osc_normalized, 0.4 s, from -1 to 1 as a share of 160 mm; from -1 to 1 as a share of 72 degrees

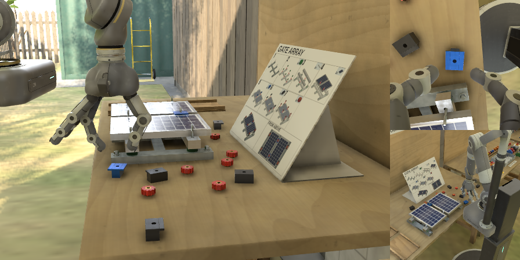R 365 -109 79, 0 0 -100, -100 6 0, 47, tips 0 -37 176, 30 124 157, 0 34 178, -30 125 157. Base. Camera 555 -1069 348, -2 97 -25, 100 1 -1

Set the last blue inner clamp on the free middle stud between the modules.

[-0.002, -0.001, -0.202, 0.000, 0.000, 0.006, 0.37, 0.000, 0.000, 0.000, 0.000, 0.000, 0.000, 0.000, 0.000, 0.000, 0.000, 0.000, 0.000, 0.000, 0.000, 0.000]
